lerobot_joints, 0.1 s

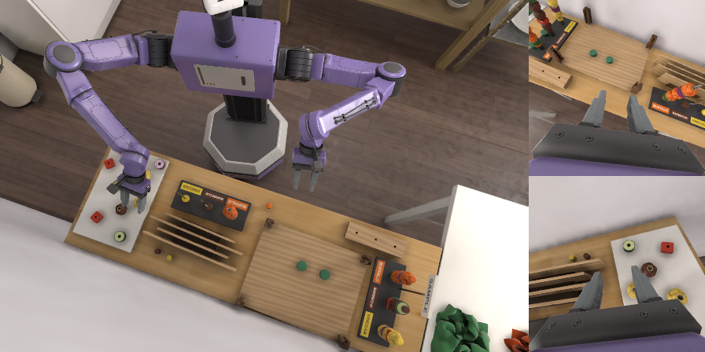R joints 139 46 37 115 -94 -64 -75, 591 -265 142, 64 -18 -74, -27 -96 0, 51. L joints 152 85 53 135 52 92 23, 473 301 249, 67 0 -74, 0 -100 0, 39. Torso joints 699. Base. Camera 701 207 1303, -23 -3 -97, -12 99 0
{"right_j1.pos": 139.1, "right_j2.pos": 45.7, "right_j3.pos": 36.7, "right_j4.pos": 114.8, "right_j5.pos": -93.8, "right_j6.pos": -64.3, "right_j7.pos": -74.7, "right_grip.pos": 54, "left_j1.pos": 152.2, "left_j2.pos": 85.0, "left_j3.pos": 53.3, "left_j4.pos": 134.7, "left_j5.pos": 52.0, "left_j6.pos": 91.8, "left_j7.pos": 23.1, "left_grip.pos": 41, "t1.pos": 698.9, "forward.pos": 0.0, "left.pos": 0.0, "turn_left.pos": 0.0}

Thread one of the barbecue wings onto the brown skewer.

{"right_j1.pos": 135.8, "right_j2.pos": 53.1, "right_j3.pos": 31.8, "right_j4.pos": 112.5, "right_j5.pos": -103.5, "right_j6.pos": -59.0, "right_j7.pos": -79.0, "right_grip.pos": 54, "left_j1.pos": 152.3, "left_j2.pos": 84.9, "left_j3.pos": 53.3, "left_j4.pos": 134.7, "left_j5.pos": 52.0, "left_j6.pos": 91.9, "left_j7.pos": 23.1, "left_grip.pos": 41, "t1.pos": 698.7, "forward.pos": 0.0, "left.pos": 0.0, "turn_left.pos": 0.0}
